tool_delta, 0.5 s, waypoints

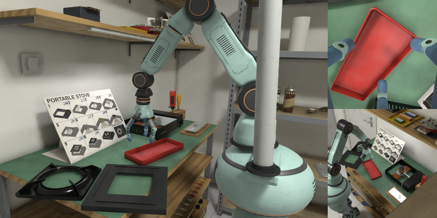R -81 335 923, 0 100 -1, -77 1 64, 91, tips 0 -54 146, 46 27 147, -46 27 147. Base. Camera 443, 1 22 98, 100 -4 0

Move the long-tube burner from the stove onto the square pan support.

R350620472499499489499t500499500i500500500m501500500 B500500500
